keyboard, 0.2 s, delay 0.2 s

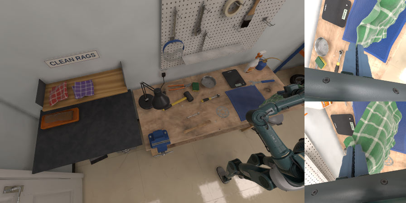R 1038 864 560, -30 79 53, 19 59 -78, 2. L 840 865 511, 4 82 57, 32 53 -79, 2. Base. Camera 1218, -4 88 47, 100 4 0

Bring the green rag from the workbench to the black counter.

R> a23 r18 s13 k1 e1 x2 L> a23 r19 s13 i1 j1 x2
